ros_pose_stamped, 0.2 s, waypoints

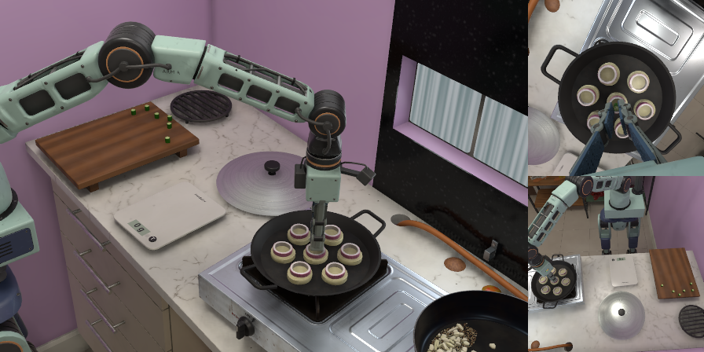R 546 -401 163, 0 1 -100, -62 -79 -1, 12. Base. Camera -231 -1235 1101, 50 65 -57, 80 -60 2
pose: {position: {x: 0.5455, y: -0.4012, z: 0.1631}, orientation: {x: -0.945, y: 0.327, z: 0.001, w: 0.003}}
gripper: {position: 0.0124}
base: {forward: 0.0000, left: 0.0000, turn_left: 0.000}

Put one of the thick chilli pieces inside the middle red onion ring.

pose: {position: {x: 0.5454, y: -0.4013, z: 0.1590}, orientation: {x: -0.945, y: 0.327, z: 0.000, w: 0.003}}
gripper: {position: 0.0195}
base: {forward: -0.0001, left: 0.0001, turn_left: 0.000}
